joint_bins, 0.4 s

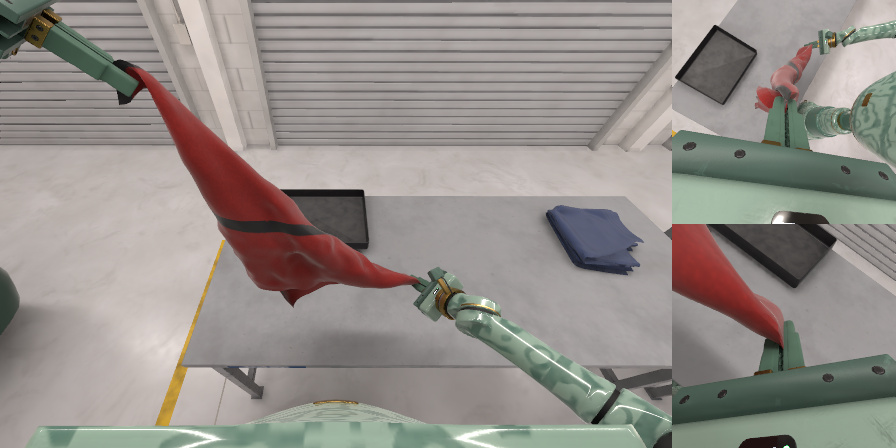R joints 5 38 -40 92 19 -23 0, 446 -212 1041, 73 35 -59, 64 -66 39, 2. L joints 112 65 -81 101 155 -99 3, 419 247 1563, 20 -59 -78, -95 -33 0, 2. Torso joints 647. Base. Head 0 49. Camera 90 0 1683, 66 0 -75, 0 -100 0

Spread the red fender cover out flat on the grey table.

156 168 105 149 164 100 118 0 110 135 116 118 114 121 98 0 128 128 128 128 128 128
